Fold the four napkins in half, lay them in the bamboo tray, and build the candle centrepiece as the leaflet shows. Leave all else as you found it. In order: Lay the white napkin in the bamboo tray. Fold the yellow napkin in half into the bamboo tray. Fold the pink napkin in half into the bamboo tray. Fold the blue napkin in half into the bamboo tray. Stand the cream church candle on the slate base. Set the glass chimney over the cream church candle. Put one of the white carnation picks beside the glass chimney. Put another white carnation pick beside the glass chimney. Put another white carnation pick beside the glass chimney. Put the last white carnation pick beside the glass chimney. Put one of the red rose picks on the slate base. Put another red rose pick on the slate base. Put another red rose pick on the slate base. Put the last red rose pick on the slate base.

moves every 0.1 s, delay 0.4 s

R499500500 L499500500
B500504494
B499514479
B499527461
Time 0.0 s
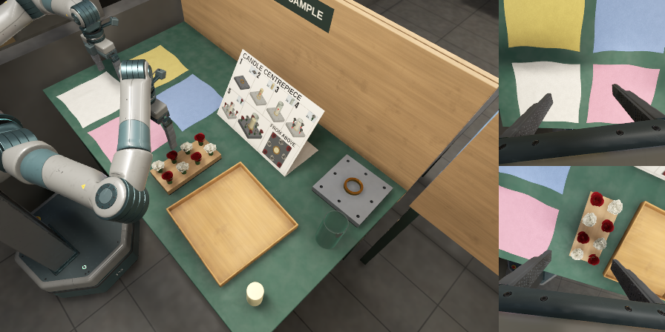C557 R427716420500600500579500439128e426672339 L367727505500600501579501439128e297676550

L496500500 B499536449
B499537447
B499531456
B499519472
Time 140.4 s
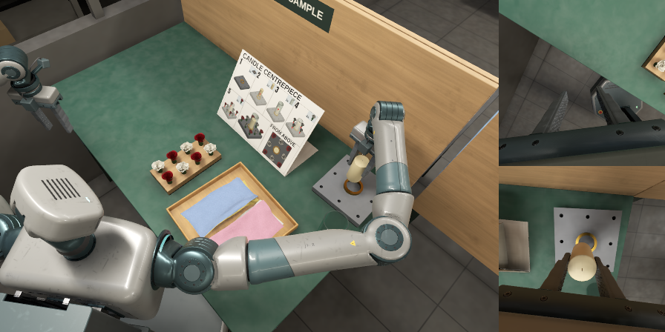C557 R594731398500600500562500421049e578679316 L346712425500600499599500485061e272671392

R501514499
R500508499
hold
hold
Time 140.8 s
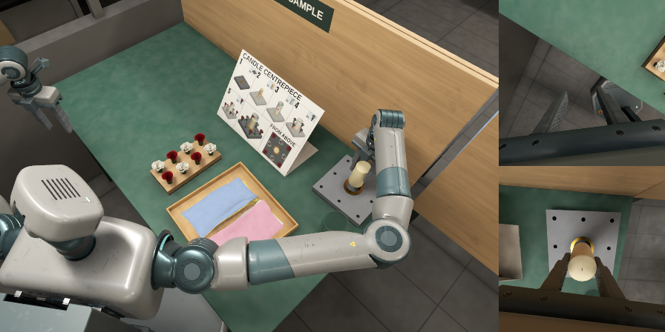C557 R597739397500600500561500421049e578682315 L346712425500600499599500485061e272671392

hold
R499500499
R499501499
R499502499
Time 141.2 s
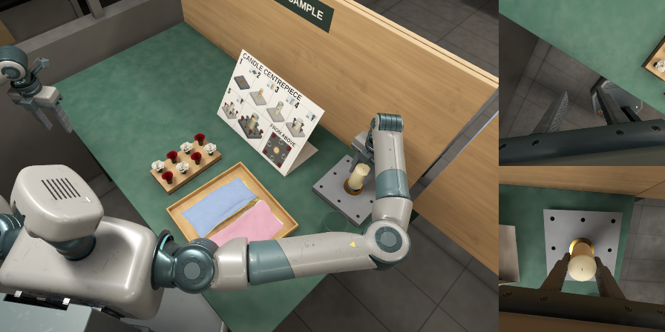C557 R597742397500600500561500421049e578682315 L346712425500600499599500485061e272671392

R500503499
R500504499
R500506499
R499506499
R499507499
R499507499
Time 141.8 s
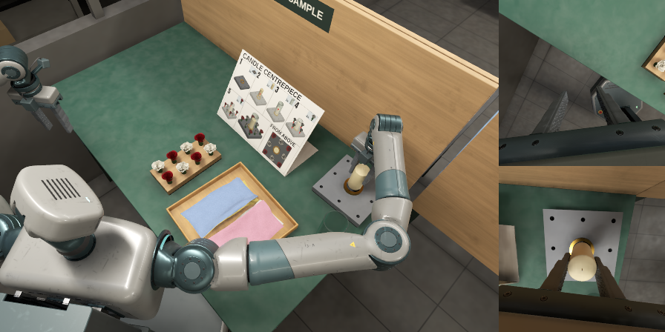C557 R597742397500600500561500421049e578682315 L346712425500600499599500485061e272671392

R500507499500499501500
R500507499
R500506500
R499506500
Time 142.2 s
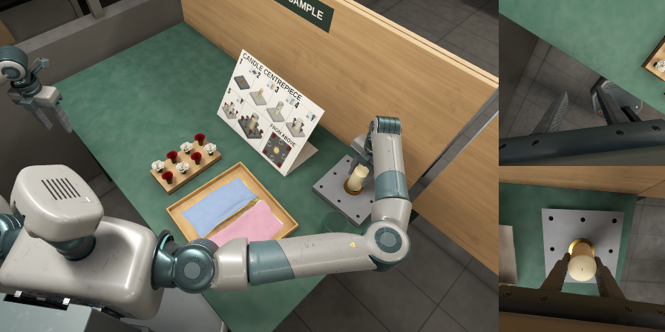C557 R597745397500600500561500421049e578683315 L346712425500600499599500485061e272671392

R499506500
R499505499
R500500499
hold
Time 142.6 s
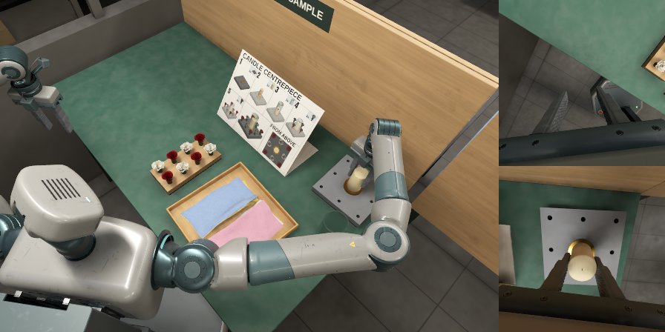C557 R598747397499600500562500421049e578684315 L346712425500600499599500485061e272671392

hold
R499500499
hold
hold
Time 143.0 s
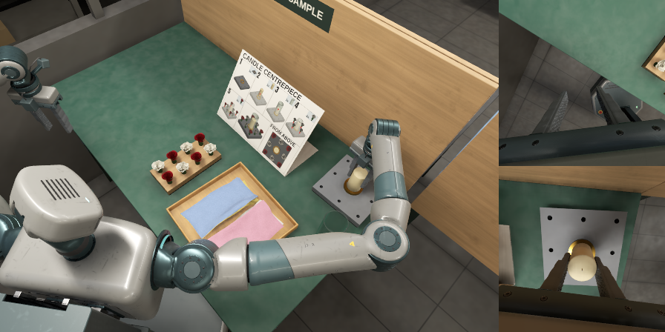C557 R598748397500600500562500421049e578683315 L346712425500600499599500485061e272671392

hold
R499502499
R499504499
R499507499
R499509499
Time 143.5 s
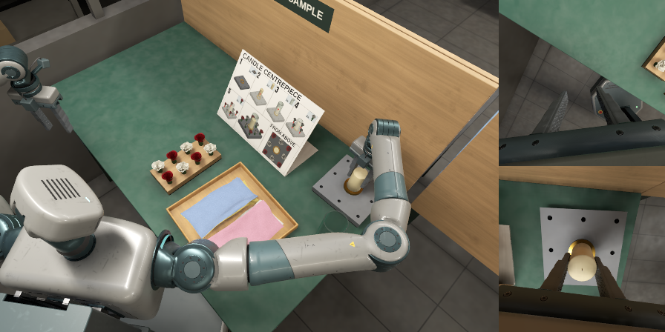C557 R597748397500600500562500421049e578684315 L346712425500600499599500485061e272671392

R499510499
hold
R500511499
hold
hold
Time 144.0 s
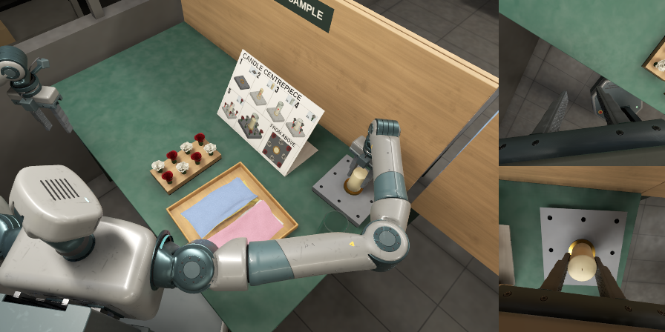C557 R597748397500600500562500421049e578684315 L346712425500600499599500485061e272671392

hold
hold
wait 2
R500502500
R500504499501500500521
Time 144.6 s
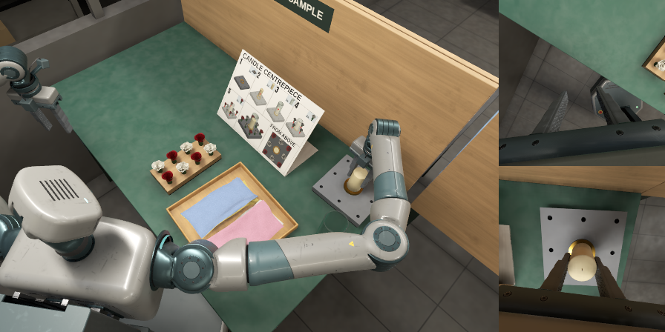C557 R597748397500600500562500421049e578684315 L345712425500600499599500485061e272671392

R499504499
hold
hold
hold
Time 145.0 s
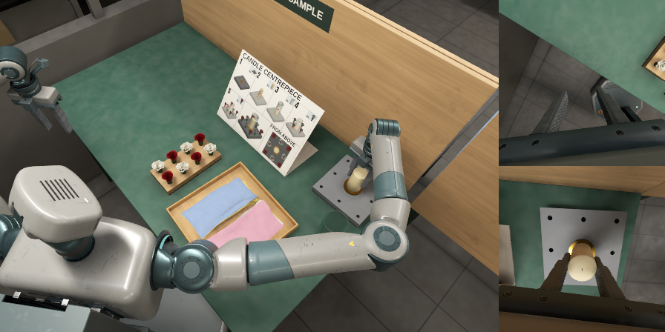C557 R597748397500600499562500421051e578684315 L346712425500600499599500485061e272671392

hold
hold
R500492499500500500507
R500483499500500500523
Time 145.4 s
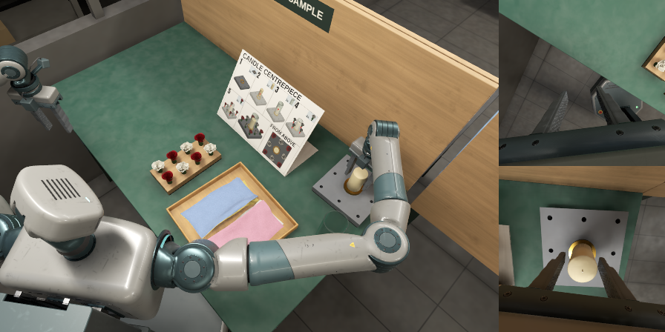C557 R597749397500600500562500421070e578684314 L346712425500600499599500485061e272671392

R500470499
R500462499499501500515
R498458496
R497458493500501500508
R494465489500500500500
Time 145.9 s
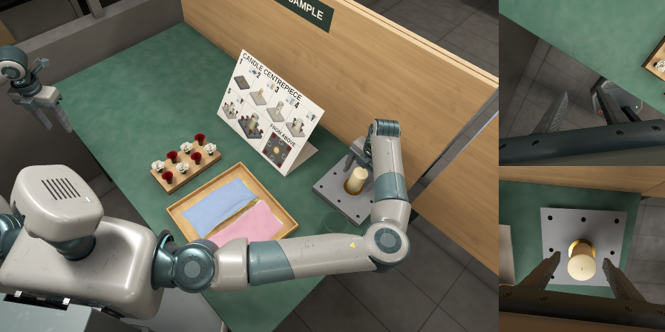C557 R597746397500600500562500421093e578684314 L346712425500600499599500485061e272671392

R494474488
R495485491
hold
hold
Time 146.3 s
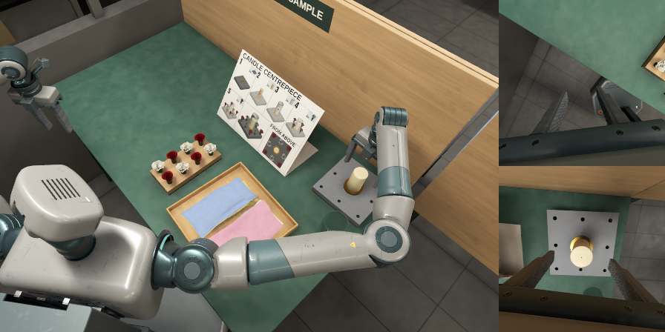C557 R597733397500600500561500421116e578681315 L346712425500600499599500485061e272671392

hold
R496498493
R492496487
R486494477500501500500
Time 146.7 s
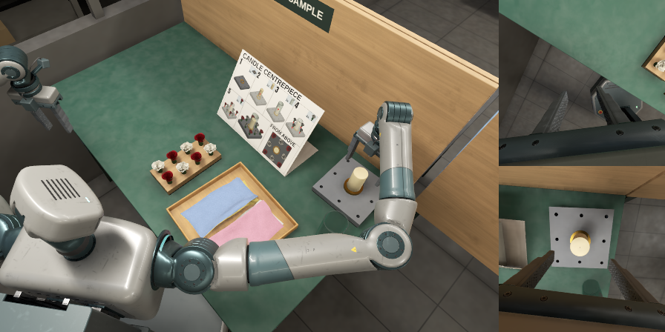C557 R596726394500600500561500421116e578681314 L346712425500600499599500485061e272671392

R482493470
R477493461500501500500
R475494457500501500500
R479496464
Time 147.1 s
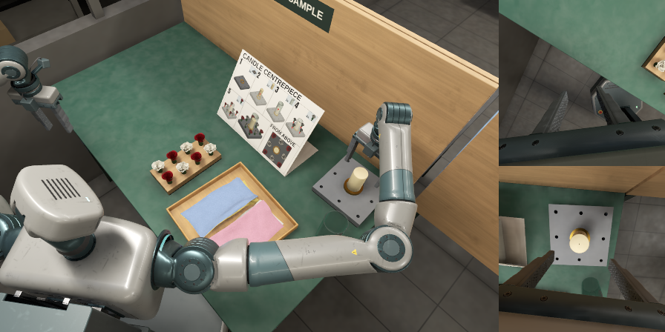C557 R594725391500600500561500421116e578681312 L346712425500600499599500485061e272671392

R485498475
R490500485499501501500
R492500488
R493500489
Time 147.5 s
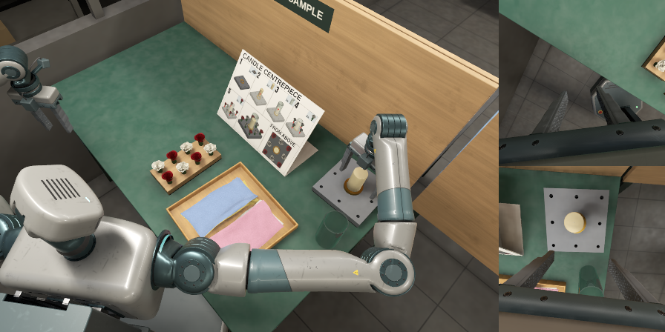C557 R587723379500600500560500420116e579687302 L346712425500600499599500485061e272671392

R493500489
R493500489
R493500489e499500491 Le501500500
R493500489e499499490
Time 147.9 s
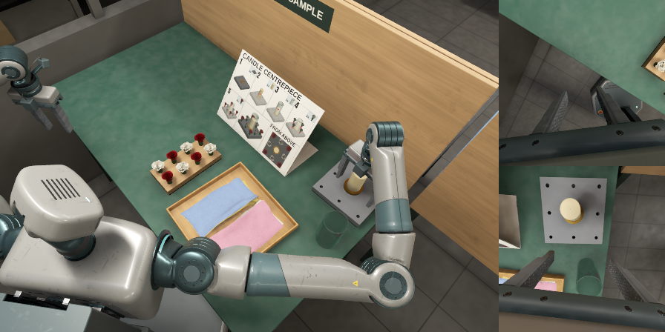C557 R583722373500600500559500419116e578690296 L346712425500600499599500485061e272671392

R491501486500501500500e498500488
R484502475e496502476 Le500500500
R477505465e495505467
R474509461e493504461
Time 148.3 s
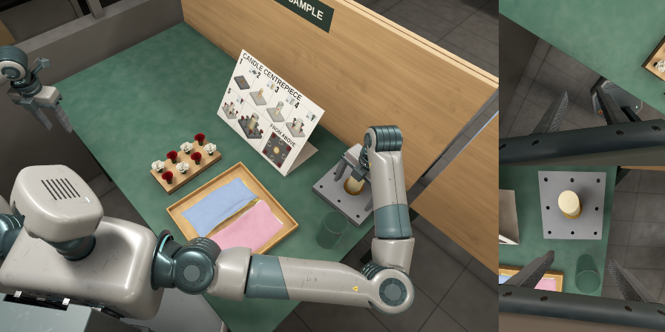C557 R581722370500600500559500420116e578691294 L346712425500600499599500485061e272671392

R476511464e492502462
R481511472e493498468
R486510480e494497475
R492506488e496497485
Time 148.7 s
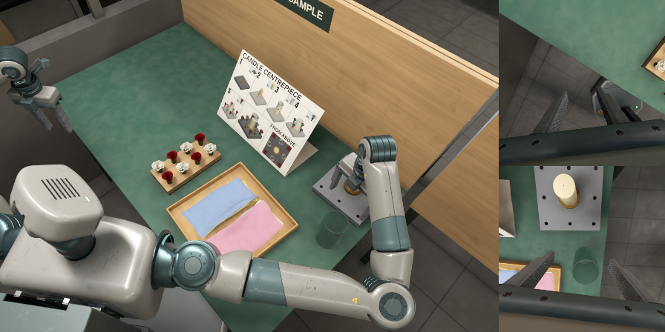C557 R575724360500600500559500419116e576693283 L346712425500600499599500485061e272671392

R496503494e499498493
Re499498498
hold
hold
